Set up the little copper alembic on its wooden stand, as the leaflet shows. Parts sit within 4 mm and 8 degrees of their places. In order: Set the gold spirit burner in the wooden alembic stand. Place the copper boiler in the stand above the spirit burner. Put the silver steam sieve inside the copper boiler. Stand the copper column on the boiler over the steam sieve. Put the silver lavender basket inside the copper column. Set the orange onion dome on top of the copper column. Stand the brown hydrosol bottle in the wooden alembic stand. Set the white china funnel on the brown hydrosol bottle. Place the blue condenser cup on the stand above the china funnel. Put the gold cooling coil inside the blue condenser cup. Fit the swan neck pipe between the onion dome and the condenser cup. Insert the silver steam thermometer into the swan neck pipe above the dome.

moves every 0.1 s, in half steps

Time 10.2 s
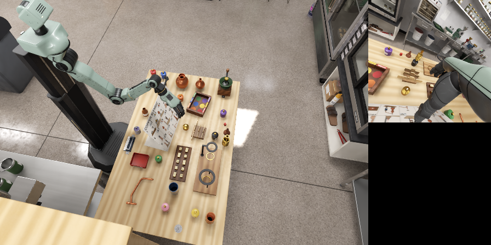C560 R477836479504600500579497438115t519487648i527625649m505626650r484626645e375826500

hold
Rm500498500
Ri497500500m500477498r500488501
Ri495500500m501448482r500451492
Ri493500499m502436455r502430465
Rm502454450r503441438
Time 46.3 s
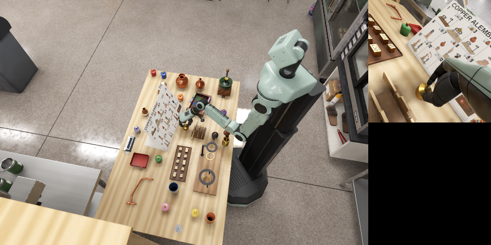C560 R493892477498600500401498486011t519534648i521578650m508553590r487549580e590841432

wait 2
R503502500
R504504499
hold
Ri500499500
hold
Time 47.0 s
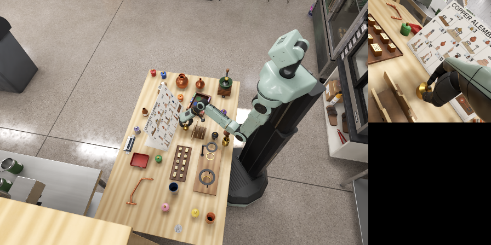C560 R494892477498600500401498486012t519534648i521579650m508553590r487549580e590841431

hold
R499498498
R498494497
Rt501501501
hold
Rt500501500
Rt500500499
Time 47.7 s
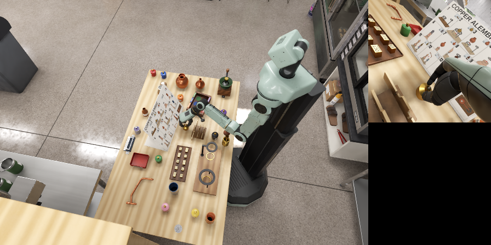C560 R494892477498600500401498486011t520535649i521578650m508553590r487549580e590841431

Rt500504499i500498500
Rt499505500i500495500
hold
Rt500504500i501495500
Rt500505500i500500499
R500500500t500506500
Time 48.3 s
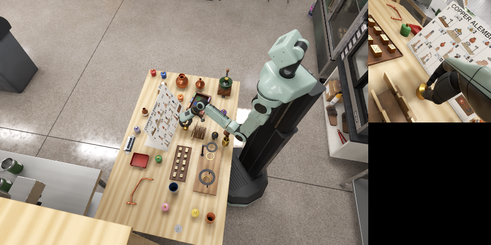C560 R494892477498600500401498486004t519539649i521574650m508552590r487549580e590841431

Rt501505499i501494499
Rt501506497i501490498m500500497r500500498
Rt501506497i502488497m500499496r500500496
Rt501508497m500500496
Ri501491498m500500496r500500497
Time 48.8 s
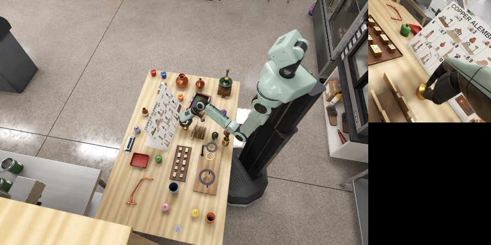C560 R493892477498600500401498486002t519540649i522572650m508552586r487549576e590841431

Rt501510498r500501497
Rm500500497
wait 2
Rt502511497i502490497r500500499
Rt502512496i502489496m500500499
hold
Rt502513496i502487496m500500498r500500499
hold
Rt501510497i501490497
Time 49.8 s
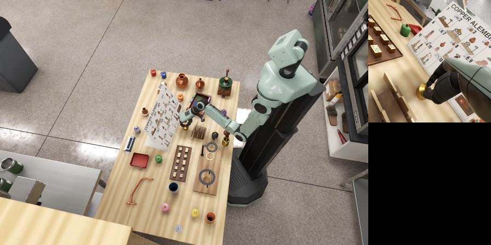C560 R494891477498600500401498486002t519541649i521571650m508553580r487550572e590841431

Rt500503499i500497499m500500501
R500500500t500499500i500501500r500500501
hold
Rt500499500i500501500
Ri500501500
Rt501497500i500503500
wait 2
Rt500499500m500500503r500499503
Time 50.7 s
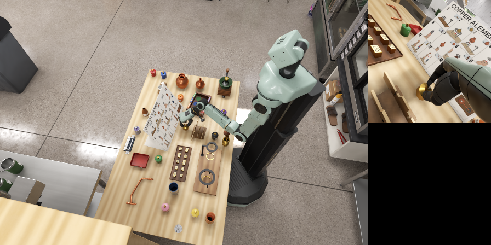C560 R494892477498600500401498486009t520536649i521576650m508553582r487550573e590841431

Ri499500500r500499505
Rr500499505
Rm500500503r500500504
Rr500500502
Rm500500503
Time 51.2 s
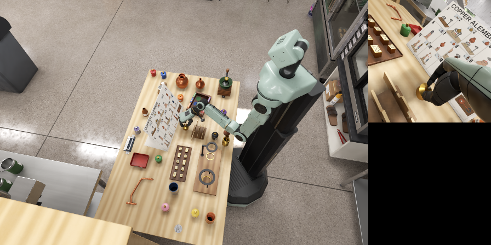C560 R494891477498600500401498486009t520536649i521576650m508553586r487549579e590841431

Rm500500503
hold
Rt500502500i501497500m500500502
Rt500505500i501494500
Rt500505500
Rt500505500
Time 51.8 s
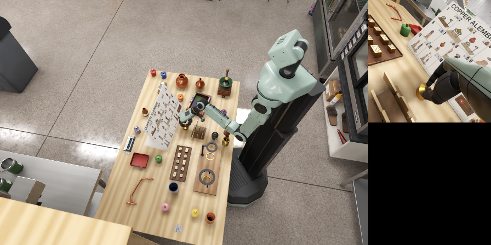C560 R494891477498600500401498486004t520539649i521572651m508552590r487549579e590841431

Rt500504498i500495498
Rt501512496i502487496m500500497r500500498
Rt502518494i503480493m500499496r500500496
Rt502520493i503480492
Rt502521493m500500496r500500497
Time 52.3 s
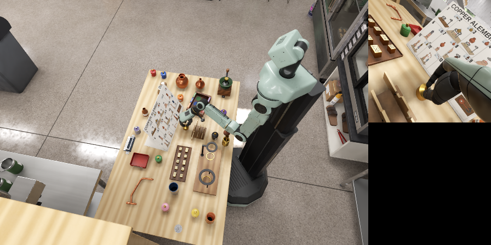C560 R494891477498600500401498486001t519540648i521569650m508552586r487549575e590841431

Ri503481493m500500496r500500497
Rt502517495i503484495m500500496r500500497
Rt502511497i502490497m500500496r500501497
Rt502509498i501492498m500500496r500501497
Ri501492497m500500496r500501497
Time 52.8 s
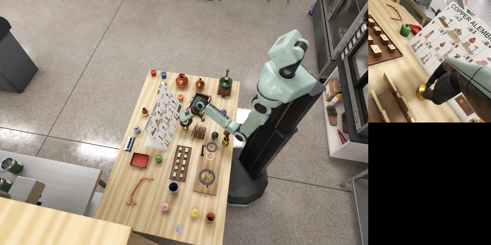C560 R494891477498600500401498486002t519540649i522570650m508552579r487550571e590841431

Rr500501497
R500498500m500501498
R500492500
R500486500m500502498r500501499
R499478498
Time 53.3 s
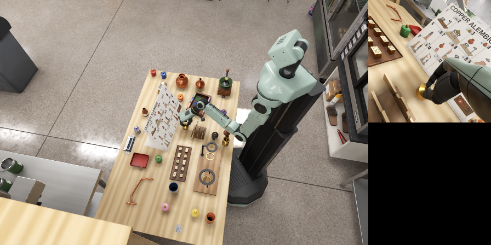C560 R494889477498600500401498486003t519540649i522570650m508554576r487551568e590841431

R497472492500498500500
R492466479500494500500t502511497i501490497
R488466466500488500500t502513496i501488496
R484468453500484500500t502515495i502486495
R482470439500480500500t503517495i503484495
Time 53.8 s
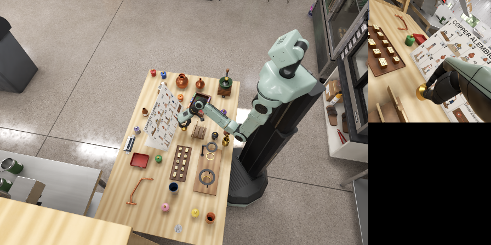C560 R491881468498600500403498476002t519541648i521570650m508554575r487551568e589841431

R482470427500476500500t503518494i503482494
R485470417500472500500t503520493i503480493
R496470407497468500500
R509470403497466500500
R525474404498466501500
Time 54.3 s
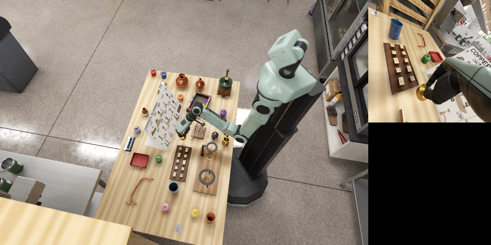C560 R490873444498600500414498450002t519541648i521570650m508554575r487551568e588841429

R536476406497466500500
R544476407497464500500
R546478409499464498500
R546480409499464498500
R547482408497464500500
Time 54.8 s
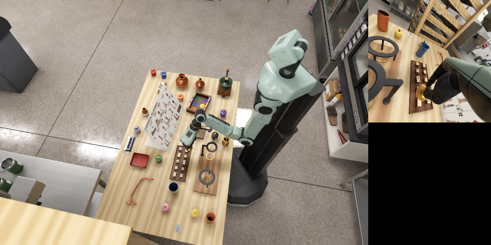C560 R502867418498600500435499424002t519541648i521570650m508554575r487551568e595841425

R548482409497464500500
R550480411499466498500
R550480411497466500500
R550482411496464498500
R552484411498464497500
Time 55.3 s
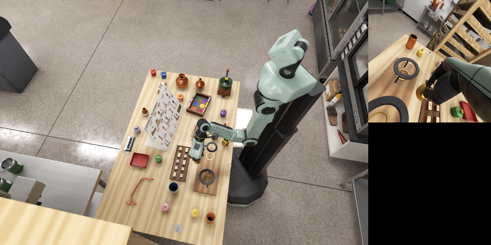C560 R515862393499600499464499407002t519541648i521570650m508554575r487551568e600842424

R552486411499464498500
R552492411497464500500
R549500416496466498500
R541512434496472498500
R530520452497480500500
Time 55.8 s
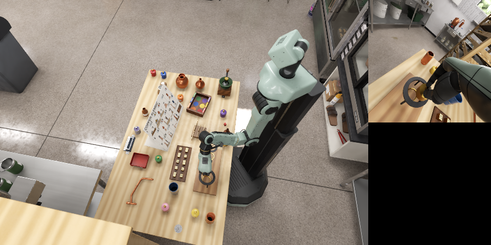C560 R528862372500600499493499400002t519541648i521570650m508554575r487551568e600842424

R516520474497488500500
R506516491
hold
hold
hold
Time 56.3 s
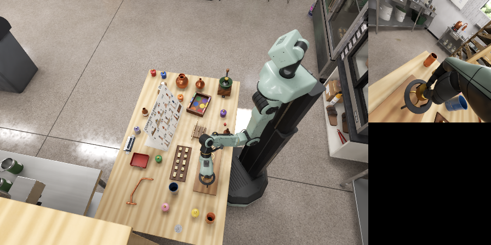C560 R530865370500600498497498400002t519541648i521570650m508554575r487551568e601842424

hold
R500500500
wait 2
R500506500
R500516500498500501500
R500528500t504519493
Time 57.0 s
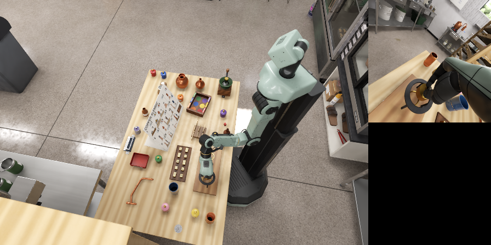C560 R530867370500600497497497400002t519541648i521570650m508554575r487551568e602841424

R501538502
R503542500
R500544500
R500546500
R500546500
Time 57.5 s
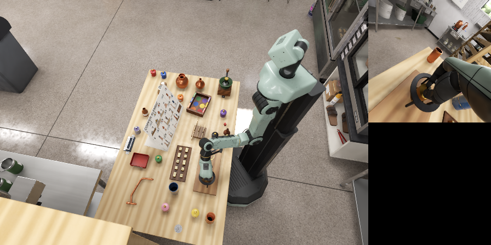C560 R530880370500600497497497400001t520542648i521570650m508554575r487551568e606841425

R500540500
R500532500
R500520500
R500508500
R500502500
